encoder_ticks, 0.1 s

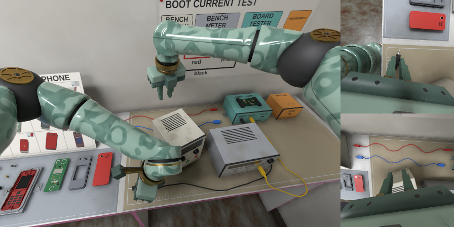R joints 103 10 -99 69 120 -92 67, 582 -27 1023, 16 6 -99, 33 -94 0, 25. L joints 97 3 -121 112 -128 102 -20, 322 77 874, 5 40 -91, 99 -14 0, 11. Torso joints 341. Base. Head -5 46. Camera 146 -6 1378, 69 -6 -72, -9 -100 0
3222,2164,920,2838,3413,1000,2814,25,3155,2086,672,3320,591,3209,1822,11,341,0,0,2048,1990,2570

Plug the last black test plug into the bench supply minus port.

3221,2163,920,2836,3412,1001,2813,25,3209,2038,702,3327,622,3231,1752,0,341,0,0,2048,1989,2571
